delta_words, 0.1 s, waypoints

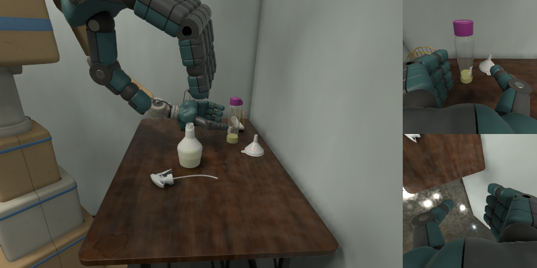R -45 68 336, 48 87 11, 87 -45 -22, 79, tips 0 -54 181, 43 51 184, 14 51 184, -14 51 184, -43 51 184. L 83 354 961, 98 20 8, 8 -1 -100, 100, tips 0 65 180, 43 -60 183, 14 -60 183, -14 -60 183, -43 -60 183. Camera 459, 1 40 92, 100 -2 0

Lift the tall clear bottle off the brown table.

R right 0 tipaway 4 cw 6 tipleft 1 open 1t500499499i500500499m500500499r500500499l500500499 L right 27 down 14 away 4 tipaway 0 close 7t500495500i500501500m500501500r500501500l500501500
